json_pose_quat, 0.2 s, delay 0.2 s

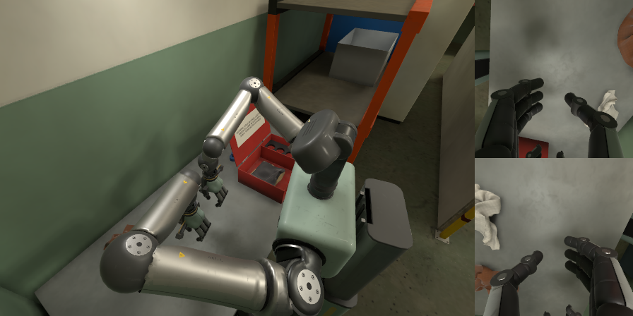R 441 -85 213, 0 -1 -100, -100 -1 0, 35, tips 0 -27 145, 23 25 146, 0 25 147, -23 25 146. L 443 83 215, 0 0 -100, 100 -2 0, 34, tips 0 27 145, 23 -25 147, 0 -25 147, -23 -25 147. Base. Camera 129 430 1016, 26 -68 -69, -94 -35 -1
{"right": {"position": [0.441, -0.085, 0.213], "rotation": [0.005, 0.709, -0.705, 0.002], "gripper": 0.035, "thumb": [0.000, -0.027, 0.145], "index": [0.023, 0.025, 0.146], "middle": [0.000, 0.025, 0.147], "ring": [-0.023, 0.025, 0.146]}, "left": {"position": [0.443, 0.083, 0.215], "rotation": [0.000, 0.712, 0.702, -0.002], "gripper": 0.034, "thumb": [0.000, 0.027, 0.145], "index": [0.023, -0.025, 0.147], "middle": [0.000, -0.025, 0.147], "ring": [-0.023, -0.025, 0.147]}, "base": [0.000, 0.000, 0.000]}

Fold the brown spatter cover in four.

{"right": {"position": [0.441, -0.083, 0.214]}, "left": {"position": [0.443, 0.084, 0.215], "gripper": 0.035, "middle": [0.000, -0.026, 0.146]}, "base": [0.034, 0.093, 0.062]}
